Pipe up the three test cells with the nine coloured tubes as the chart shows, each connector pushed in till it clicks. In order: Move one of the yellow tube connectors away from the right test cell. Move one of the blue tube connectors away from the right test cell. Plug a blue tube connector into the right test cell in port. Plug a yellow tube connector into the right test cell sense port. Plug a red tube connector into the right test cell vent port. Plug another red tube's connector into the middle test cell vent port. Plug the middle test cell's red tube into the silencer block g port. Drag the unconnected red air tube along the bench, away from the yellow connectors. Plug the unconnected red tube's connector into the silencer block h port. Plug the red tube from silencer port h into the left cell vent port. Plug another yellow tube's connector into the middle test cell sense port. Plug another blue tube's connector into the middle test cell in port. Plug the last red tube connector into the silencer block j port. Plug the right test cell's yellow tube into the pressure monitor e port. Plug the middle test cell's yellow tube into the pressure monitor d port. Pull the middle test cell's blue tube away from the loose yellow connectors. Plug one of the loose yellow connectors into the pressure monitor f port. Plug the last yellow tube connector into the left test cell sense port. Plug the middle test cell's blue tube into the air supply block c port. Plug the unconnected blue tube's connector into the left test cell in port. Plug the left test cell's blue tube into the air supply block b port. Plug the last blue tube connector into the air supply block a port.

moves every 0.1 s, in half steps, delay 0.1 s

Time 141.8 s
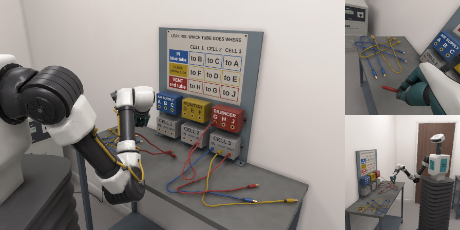C521 R462616488476597500498500600000t515541626i516553626m506546562r490543556l478542551e469614396

R482582460
R485584464
R485586464
R485586464
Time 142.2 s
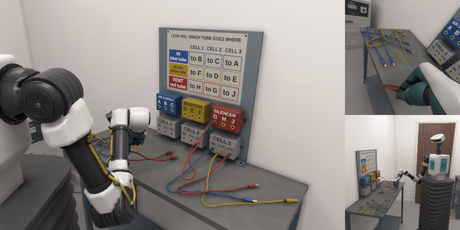C521 R459633480476597499498500600000t515541626i516553626m506546562r490543556l478542551e463618382

R485582464
R485576466
R488564471
R491552477
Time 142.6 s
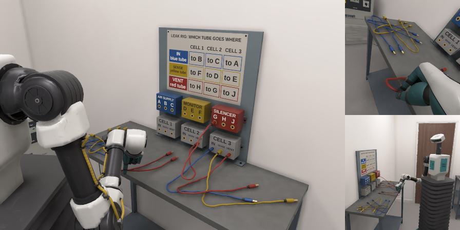C521 R456649473476597499498500600000t515541626i516553626m506546562r490543556l478542551e457619371

R494528489
hold
R498498500
R498498500
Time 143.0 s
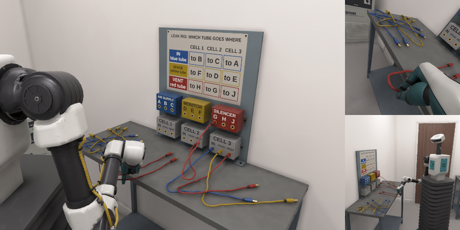C521 R455655471476597499498500600000t515541626i516553626m506546562r490543556l478542551e456619369

hold
hold
hold
R497498505
hold
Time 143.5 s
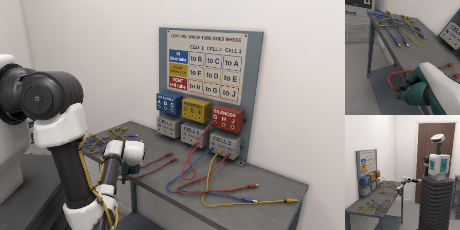C521 R455655471476597499498500600000t515541626i516553626m506546562r490543556l478542551e456619369

R498498502
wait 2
Rt501511496i502489496m500499501r500500501l500500501
Rt500500498i500499499m500499505r500499502l500500503
Rt500488499i499512500m500497508r500498506l501498506
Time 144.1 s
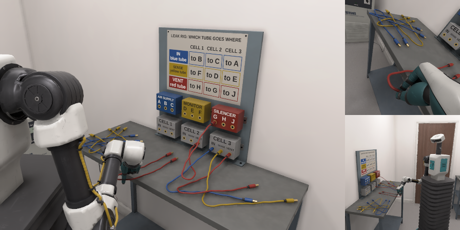C521 R455655471476597499498500600000t515540626i516552626m506545563r490542556l478542551e456619369

Rt500485499i499516500m500499507r500498509l501497507
Rt500485499i498519499m500500506l501498505
Rt500492499i499510499m500500502
Rm500500502r500500502l500500502
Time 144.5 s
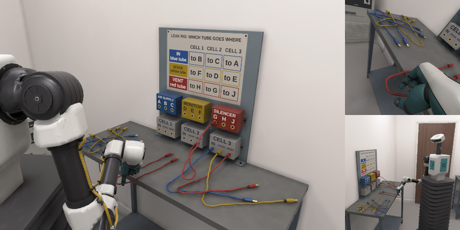C521 R455655471476597499498500600016t515525624i515568625m506544571r490540565l479539558e456619369

Rm500500502l500500501
Ri500499500
Rm500500502
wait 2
R492468501
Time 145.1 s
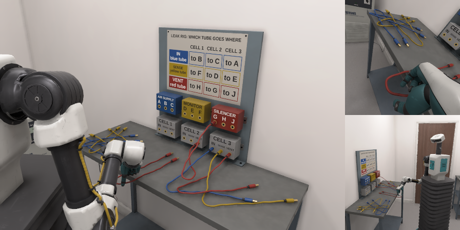C521 R455655471476597499498500600017t515524624i515569625m506543574r490540566l479539559e456619369

R486442500
R478434499
R475450497
R482470499500500500500
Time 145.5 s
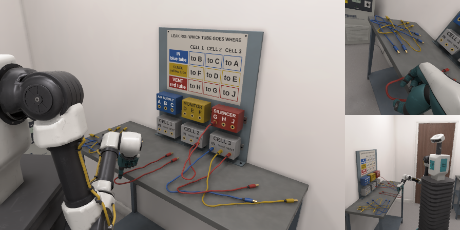C521 R452644471476597500498500600017t515524624i515569625m506543574r490540566l479539559e453620372

hold
hold
hold
hold
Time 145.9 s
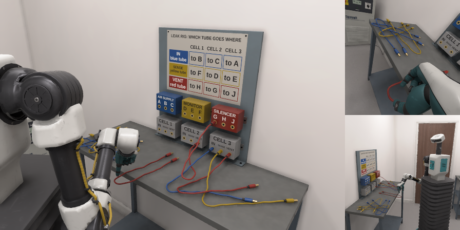C521 R451643470476597500498500600017t515524624i515569625m506543574r490540566l479539559e452620372

hold
Rt500497501i500505501
Rt499486502i499517502
Rt500474502i500527501
Rt501472499i501527498
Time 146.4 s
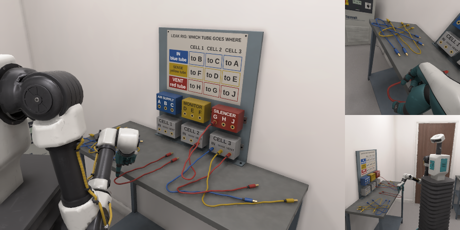C521 R451643470476597500498500600039t514510626i514586627m506543574r490540566l479539559e452620372

Rt501477496i501520496
Rt500488497
hold
hold
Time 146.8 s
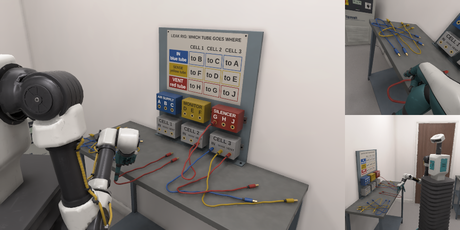C521 R451643470476597500498500600070t515488623i515603624m506543574r490540566l479539559e452620372

hold
R513498504498512502500t500505501i499494501
R529498508496524503500t500512501i499488501
R540498509496532503500t500514501i500489500
R542498510496536503500t500512498
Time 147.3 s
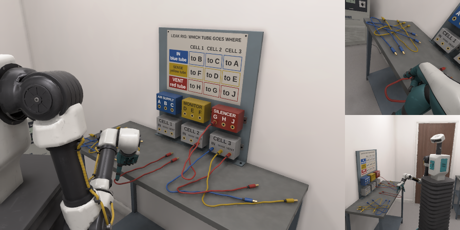C521 R455643471475597501509502600057t515496624i514593627m506543574r490540566l479539559e455620372

R542498508496538501500t500511492i500492489
R539498507496538501500t501513483i501488482
R537498505496540501500t501510485i501489484
R539496505494540501500t501511490i502491492
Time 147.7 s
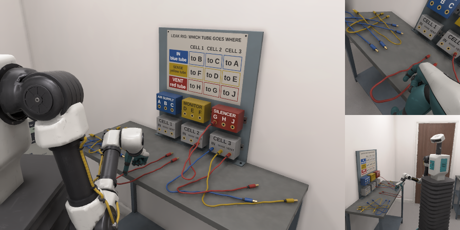C521 R464643473474596505535505594033t516513613i516579612m506543574r490540566l479539559e457620372

R539494505496538501500t500511496i501490498
R541494502496538501500t501510499i501489500
R540494500496538501500t500501499i500499499
R540494500496538501500t500502499i500497498m500500498r500500498l500500499
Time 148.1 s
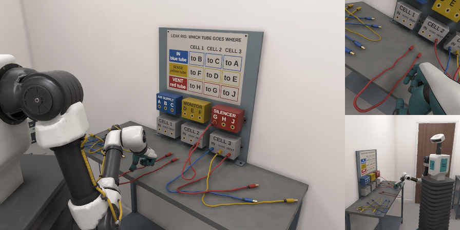C521 R473643474474596509559508580016t517525607i517568608m506543574r490540566l479539559e459619374

R538494499498538500500t500504500i500497500m499500500r499500500l501500500
R538494499498538500500t500499500i501495500m500500499
R540492498496540501500t500504499i501491498m500500498r500501498l500500498
R540492498496538501500t501500500i500499500m500500501r501500500l500500501
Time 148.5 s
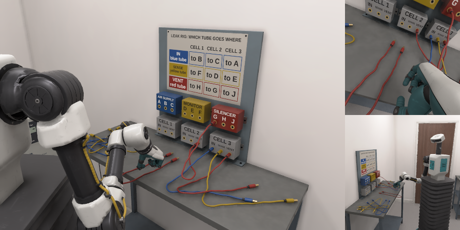C521 R482642474477596515581510558013t517526606i518564607m506543573r490540565l479539559e462619376

R538492499498538500500t501505499i501497499m500500499r500500499l500500499
R538492499498538500500t500501501i499504502m500500502r500500502l500500501
R538492497498540500500
R538494497496540501500t500500501r500500501
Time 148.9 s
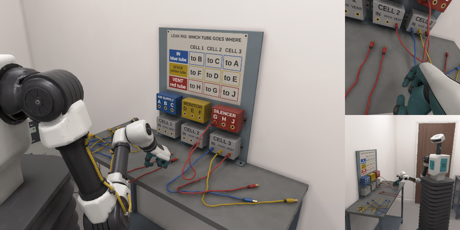C521 R490641473480596518592512537009t517529606i518563607m506543573r490540566l479539559e464618380

R536494497496536501500
R534492499498534500500
R530492498498530500500
R522494499498524500500
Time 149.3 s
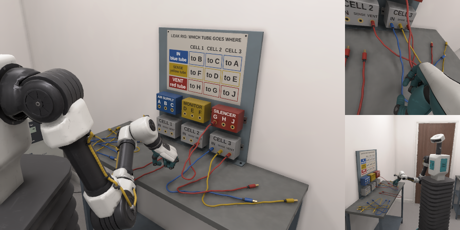C521 R498640473485596522599513510010t517529607i517565608m506543574r490540566l478539559e467617385

R512496500
R502496500500504498500
hold
hold
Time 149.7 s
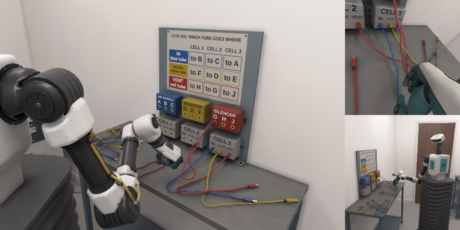C521 R500639473487597522599513504010t517529607i517565608m506543574r490540566l478539559e468616386

R498498500
B502501499
B507506496
B513512491
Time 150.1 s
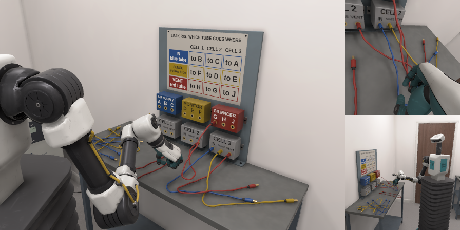C521 R500639473487597522599513504010t517529607i517565608m506543574r490540566l478539559e467616387

B521518486
B528524481
B535529477
B540534474
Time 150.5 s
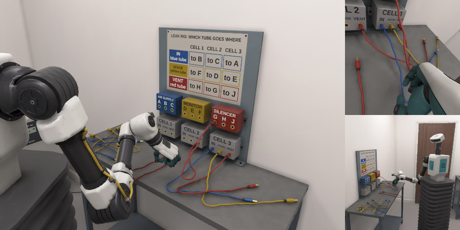C521 R497639478488597523599513499010t517529607i517565608m506543574r490540566l478539559e458617396

B544537471
B547539469
B550541468
B551542467
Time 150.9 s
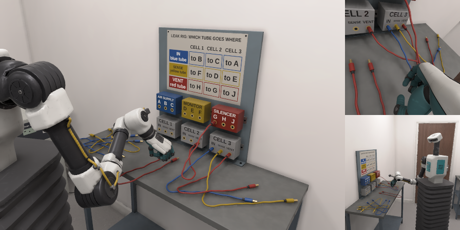C521 R490639490490597524599512491010t517529607i517565608m506543574r490540566l478539559e444616411

B551542467
B549541468
B547539469
B545537470
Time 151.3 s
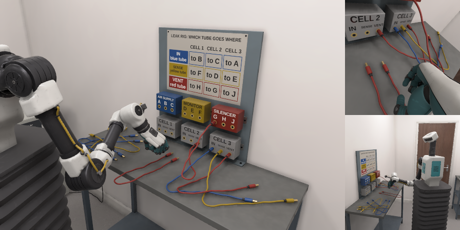C521 R485640504492597525597512481010t517529607i517565608m506543574r490540566l478539559e432616429

B540533474
B535529477
B528524481
B522519486
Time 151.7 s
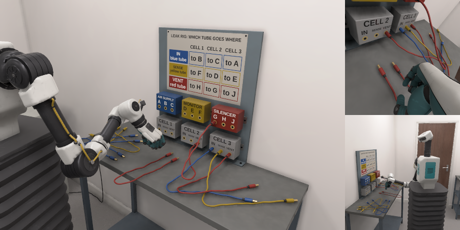C521 R482640515494597525596512473010t517529607i517565608m506543574r490540566l478539559e424616442

B514512491
B507506495
hold
hold
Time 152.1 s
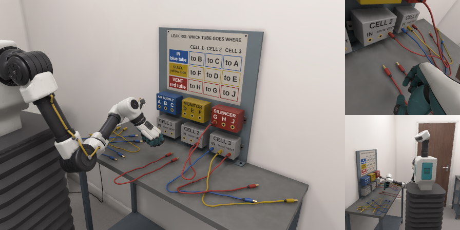C521 R481640518495597525595512471010t517529607i517565608m506543574r490540566l478539559e422616446

hold
hold
hold
hold
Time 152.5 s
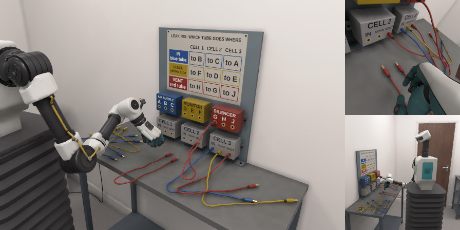C521 R481640517495597525595513471010t517529607i517565608m506543574r490540566l478539559e421616446

hold
hold
R511500490501510496500
R526504482505522491500
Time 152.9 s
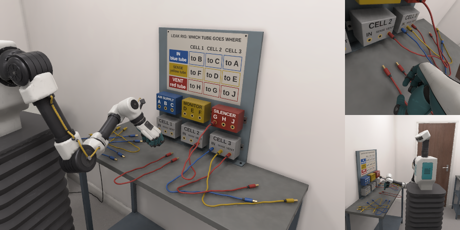C521 R481640517495597525595512471010t517529607i517565608m506543574r490540566l478539559e422616446

R537508475506530487500
R541510472506534485500
R543510472506536485500
R543510472506536485500
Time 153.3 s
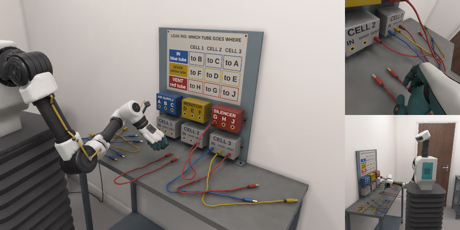C521 R490642512509595529587506452010t517529607i517565608m506543574r490540566l478539559e424616444

R541510474506534485500
R535514477506532485500
R524524485505524489500
R511530490503516494500
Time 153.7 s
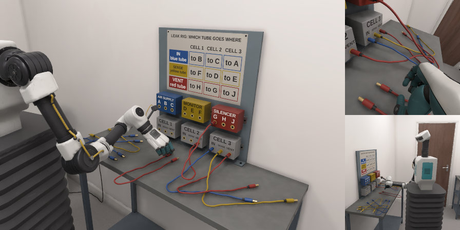C521 R499646507526592529573500431010t517529607i517565608m506543574r490540566l478539559e425615444

R504520497
R500506500502504498500
R498498500
hold
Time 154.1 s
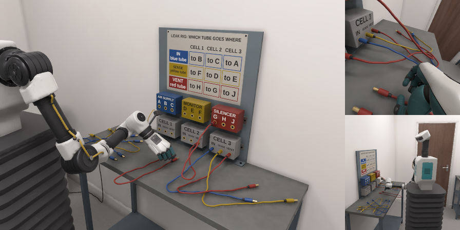C521 R500649506529591529570500429010t517529607i517565608m506543574r490540566l478539559e424616444

hold
R508510515498498502500
R518526530496498503500
R521538531496500503500
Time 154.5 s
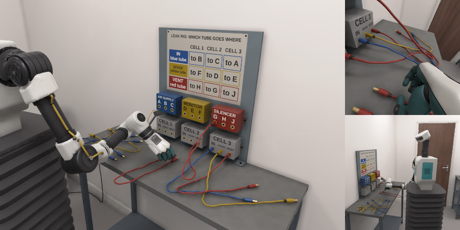C521 R501651508528592528570500429010t517529607i517565608m506543574r490540566l478539559e424615448

R513540522
R506536511
R501528504
R498516498500500500500
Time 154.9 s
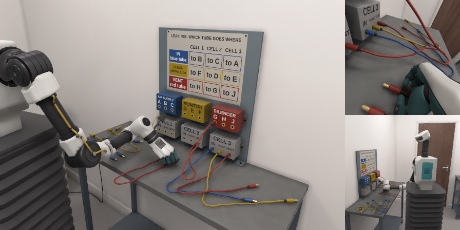C521 R504659512527592527570500429010t517529607i517565608m506543574r490540566l478539559e423615453

hold
hold
hold
Rt500505500i501495500
hold
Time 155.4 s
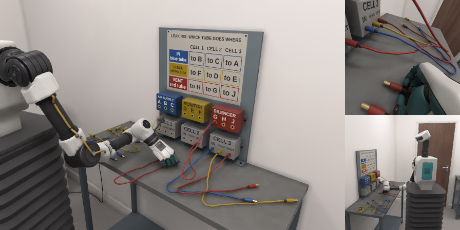C521 R504660512527592527570500429010t518529607i517565608m506543574r490540566l478539559e423615453

Ri501495500
Ri500495500
Ri500495500
Rt499501500i500495500
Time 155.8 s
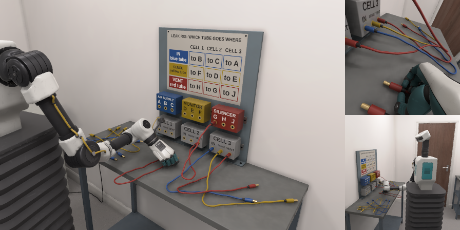C521 R504660512527592527570500429001t518534607i518558608m506543574r490540566l478539559e423615453

Rt499502500i500495500
Rt499500499i500498499
Rt500504497i501496497m500500498r500500498l501500499
Rt501508495i502493495m500500497r500500497l501500497
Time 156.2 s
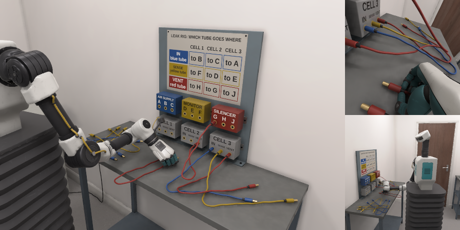C521 R504660512527592527570500429000t518534606i519556608m506543574r490540566l478539559e423615453

Rt501507496m500500497
Rt500505498i500496498m500500497r500500497l501500497
Rt500504499i500496499m500500497r500500497l501500498
Rm500500497l500500498
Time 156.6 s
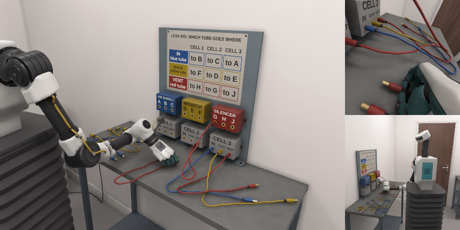C521 R504661512527592527570500429000t518535605i519555607m506543570r490540562l479539556e423616453

Rm500500497r500500497l500500498
Rm500500497l500501498
R493484493
R483458476500500498500m500500497r500501498l500501499
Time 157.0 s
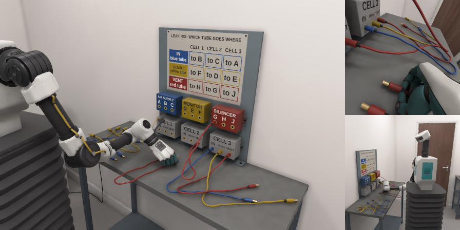C521 R503660511527592527570500429000t518535606i519555608m506543566r490540559l479540553e423616452

R472432459499500496500
R460418447499502494500t500505498i500495498m500501498l500501499
R459412439501502492500t500506497i501494497r499501499l500501499
R465412438501502490500t500507497i501493497m500501499l500501499
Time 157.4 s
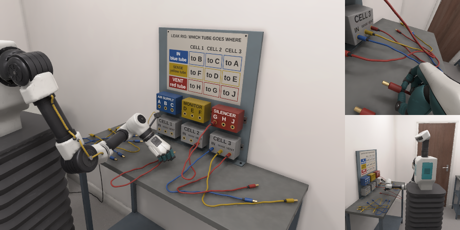C521 R498647503530592526570498428000t518535606i519555608m506544564r490541558l479541552e423615439

R481410438499504490500t501508496i502493496m500501499r500501499l500501499
R504410441498506488500t501509496i502492496r500501499
R529412449496506486500t501510495i502491495
R551416459494508487500r500501499
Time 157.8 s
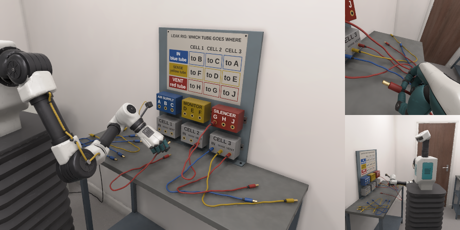C521 R496630490538589526567492427000t518535606i521554608m506545563r490542557l478542551e433608424

R567418471494510489500t501509496i500492496
R576422481495510491500t501506498i498495498
R584430492495508497500t501505498i498496498
R590438506500508502500
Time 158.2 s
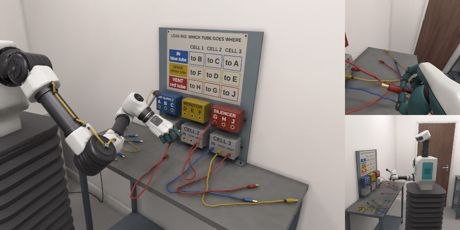C521 R513612484546587519562485423000t517535606i520554608m506545563r490543556l478542551e453589419

R594454519509504509500i500495497
R591476532518496516500t501507497i500494496
R584494539525490521500t501508497i501493496
R570508539529484520500t501509496i501492495
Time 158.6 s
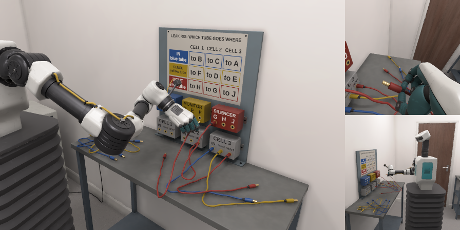C521 R530607488539588527562496422000t517535606i519554608m506545563r490543556l478542551e463576423

R559514534529482518500t502510496i502491495
R552514529531480518500t502510495i502490494
R543512522530482516500
R535512517528482514500
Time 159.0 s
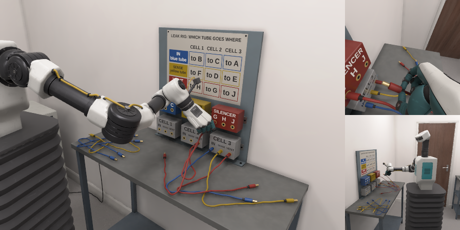C521 R542610495522585548570521432000t517536606i520554608m506545563r490543556l478542551e467567422

R528520514522486511500
R523534517513492506500
R511536519
R502520514
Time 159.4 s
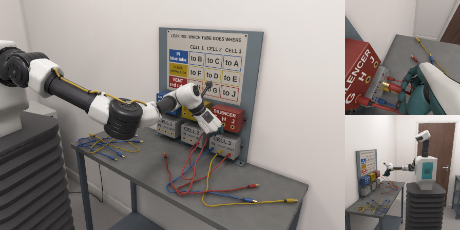C521 R547615499512579560573534441000t517536606i520554608m506545563r490543556l478542551e466574427

Rt501509496i500492495
Rt501506497i500494497
R496498499t501505498i501495498
Ri501495497
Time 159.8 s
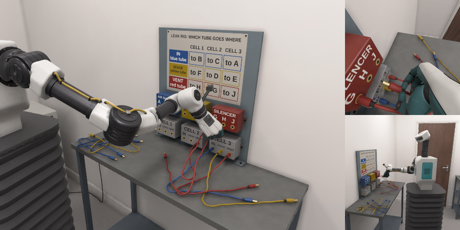C521 R548617500512579560573534441000t517536606i519554608m506545563r490543556l478542551e465576428

Rm500500501
hold
R500496502500500502500
R510498513497504506500
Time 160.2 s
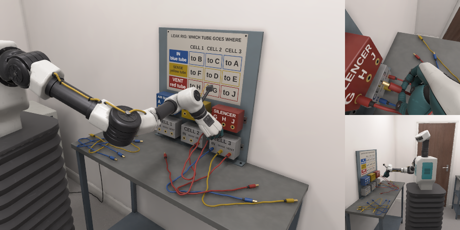C521 R548617500512579560573534441000t517535607i519555608m506545563r490543556l478542551e465576428

R517500524493506511500
R517504532492506513500i501494497
R512502531491504511500
R505500520493504507500t501506497
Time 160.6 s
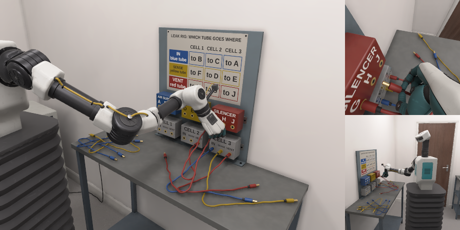C521 R551618504508582557568537437000t517535607i519555608m506545564r490543556l478542551e464582447

R499498506496502503500m500500499
Rt501505498
hold
Rm500500501
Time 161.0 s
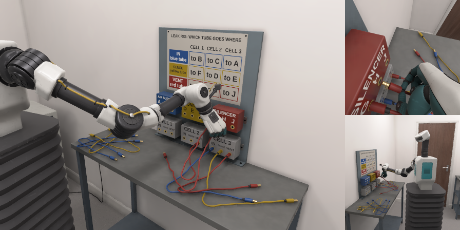C521 R552618506507583555567537435000t517535607i519555608m506545563r490543556l478542551e464583451

hold
hold
R494494499
hold
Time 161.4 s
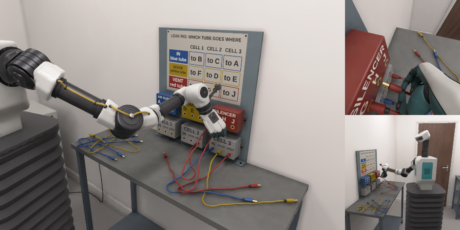C521 R552618506507583555567537435000t517535607i519555608m506545564r490543556l478542551e464583451

hold
hold
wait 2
R500494502
R505494507
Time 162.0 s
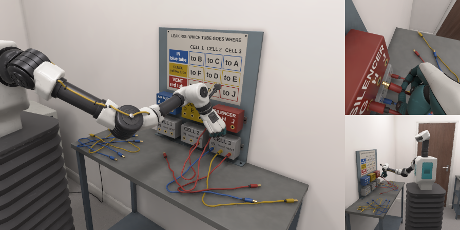C521 R552618506507583555567537435000t517535607i519555608m506545564r490543556l478542551e464583451

R505494509
R503494508
R503492504496498503500
R502486500491494505500
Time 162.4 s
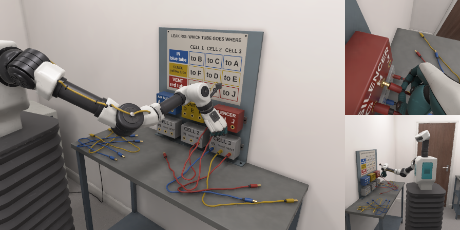C521 R553618508506584554567537435000t517535607i519555609m506545564r490543556l478542551e464582456

R502482498485492510500
R502480498482492513500t502506497
R500482502t502507496i501493496m500500499
Rt503508496i502492495
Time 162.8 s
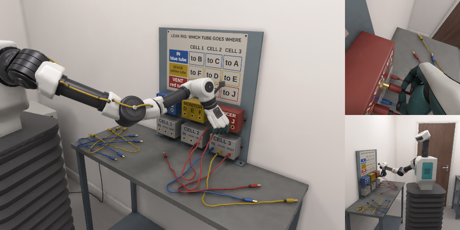C521 R554615507497589546567536435000t516535607i519555609m507545564r490543556l478542551e465577465

R500490502t503509496i502491495
R502490500502500498500t503510495i502490494
R500490502
hold
